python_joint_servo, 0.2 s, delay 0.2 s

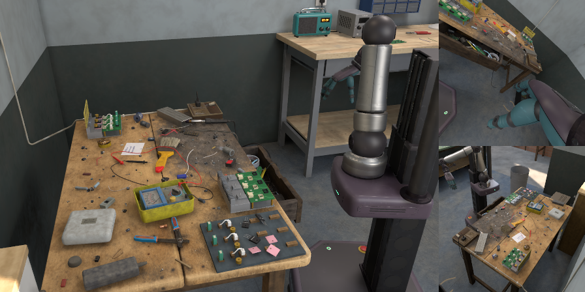R joints 88 12 -19 98 39 85 -116, 75 -372 155, 0 0 -100, 100 0 0, 94, tips 40 3 125, 22 111 122, 4 113 125, -13 109 121, -28 105 102. Torso joints 470. Base. Camera 473 1175 714, 6 -89 -46, -100 -6 -1
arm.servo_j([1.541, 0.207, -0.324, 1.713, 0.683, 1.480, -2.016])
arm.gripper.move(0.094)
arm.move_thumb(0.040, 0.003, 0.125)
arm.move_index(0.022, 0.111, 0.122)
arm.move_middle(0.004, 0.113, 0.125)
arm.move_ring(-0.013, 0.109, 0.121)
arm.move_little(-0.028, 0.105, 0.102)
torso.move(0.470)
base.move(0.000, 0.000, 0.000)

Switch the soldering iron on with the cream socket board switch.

arm.servo_j([1.541, 0.208, -0.324, 1.711, 0.684, 1.480, -2.016])
arm.gripper.move(0.030)
arm.move_thumb(0.059, 0.102, 0.076)
arm.move_index(0.026, 0.141, 0.100)
arm.move_middle(0.004, 0.152, 0.103)
arm.move_ring(-0.017, 0.142, 0.100)
arm.move_little(-0.039, 0.121, 0.088)
